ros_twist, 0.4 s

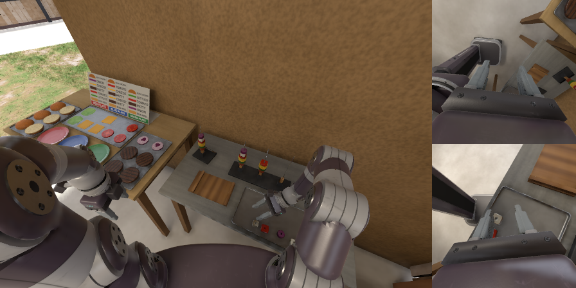R 342 -195 91, -13 69 -71, 98 19 1, 46. L 245 310 382, 0 0 -100, 100 -9 0, 60. Base. Camera 22 0 908, 68 1 -73, 1 -100 0

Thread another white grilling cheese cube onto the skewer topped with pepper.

right_twist: {linear: {x: -0.055, y: 0.022, z: -0.027}, angular: {x: -0.01, y: -0.01, z: 0.43}}
right_gripper: {position: 0.046}
left_twist: {linear: {x: 0.000, y: 0.000, z: 0.000}, angular: {x: 0.00, y: 0.00, z: 0.00}}
left_gripper: {position: 0.060}
cmd_vel: {linear: {x: 0.000, y: 0.000}, angular: {z: 0.000}}
